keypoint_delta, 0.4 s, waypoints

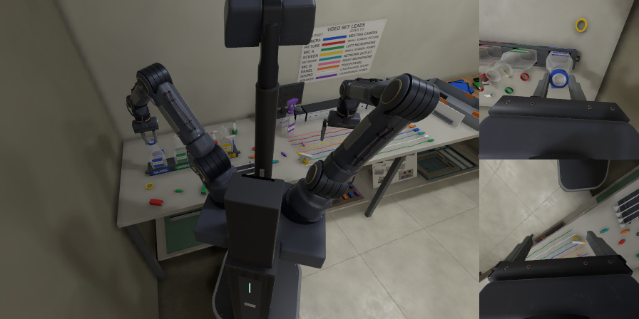R 385 651 798, 0 100 0, -97 0 24, 110. L -467 766 962, 1 100 -1, -96 0 -28, 37. Base. Camera 970, -2 69 73, 100 3 0

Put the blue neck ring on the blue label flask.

R500500500500500500500500500 L501505499508500503491500498 B500500500
